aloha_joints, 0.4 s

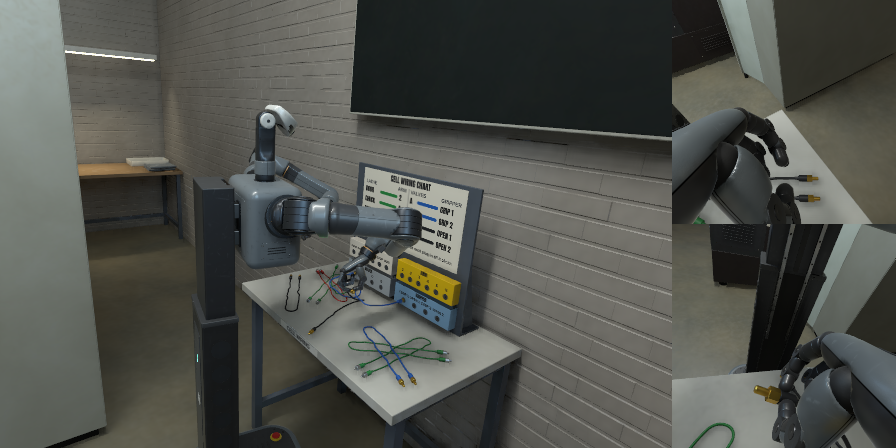R joints 81 45 -100 94 -58 82 85, 348 -78 172, -9 -34 -94, -91 41 -6, 0, tips 17 38 107, 25 60 109, 6 44 68, -13 41 60. L joints 83 94 -103 111 -91 96 41, 371 415 224, 23 44 -87, 97 -4 24, 8, tips 17 -29 107, 25 -63 108, 6 -44 75, -13 -41 67. Torso joints 745. Base. Camera -328 -1258 807, 43 86 -27, 90 -44 6
[1.450, 1.644, -1.797, 1.937, -1.582, 1.667, 0.711, 0.08, 0.017, -0.029, 0.107, 0.025, -0.063, 0.108, 0.006, -0.044, 0.075, -0.013, -0.041, 0.067, 1.416, 0.781, -1.747, 1.637, -1.007, 1.433, 1.487, 0.00, 0.017, 0.038, 0.107, 0.025, 0.060, 0.109, 0.006, 0.044, 0.068, -0.013, 0.041, 0.060, 0.745, 0.000, 0.000, 0.000]

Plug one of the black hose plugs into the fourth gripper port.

[1.448, 1.643, -1.798, 1.936, -1.583, 1.665, 0.711, 0.08, 0.018, -0.028, 0.108, 0.025, -0.064, 0.108, 0.006, -0.043, 0.074, -0.013, -0.041, 0.067, 1.535, 0.683, -1.764, 1.512, -1.112, 1.689, 1.144, 0.00, 0.020, 0.052, 0.100, 0.024, 0.047, 0.101, 0.006, 0.044, 0.066, -0.013, 0.042, 0.059, 0.746, 0.000, 0.000, 0.000]
